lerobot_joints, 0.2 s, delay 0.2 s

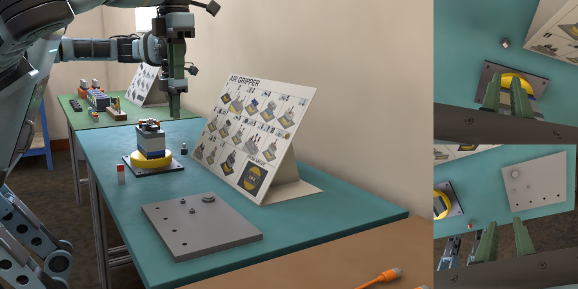R joints 147 65 -102 106 109 -103 32, 442 -365 306, 0 1 -100, 16 -99 -1, 23. L joints 111 11 -86 87 -93 93 -90, 496 -2 143, 0 0 -100, 25 -97 0, 15. Torso joints 432. Base. Camera 298 -1175 381, 26 92 -28, 96 -28 -1
{"right_j1.pos": 146.9, "right_j2.pos": 64.9, "right_j3.pos": -102.3, "right_j4.pos": 105.6, "right_j5.pos": 108.6, "right_j6.pos": -103.0, "right_j7.pos": 32.2, "right_grip.pos": 21, "left_j1.pos": 111.3, "left_j2.pos": 11.3, "left_j3.pos": -86.1, "left_j4.pos": 86.7, "left_j5.pos": -92.7, "left_j6.pos": 93.1, "left_j7.pos": -90.4, "left_grip.pos": 14, "t1.pos": 432.4, "forward.pos": 0.0, "left.pos": 0.0, "turn_left.pos": 0.0}

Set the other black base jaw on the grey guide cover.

{"right_j1.pos": 146.9, "right_j2.pos": 64.9, "right_j3.pos": -102.3, "right_j4.pos": 105.6, "right_j5.pos": 108.6, "right_j6.pos": -103.0, "right_j7.pos": 32.2, "right_grip.pos": 21, "left_j1.pos": 109.9, "left_j2.pos": 13.2, "left_j3.pos": -87.2, "left_j4.pos": 84.8, "left_j5.pos": -94.1, "left_j6.pos": 90.9, "left_j7.pos": -111.8, "left_grip.pos": 14, "t1.pos": 432.4, "forward.pos": 0.0, "left.pos": 0.0, "turn_left.pos": 0.0}
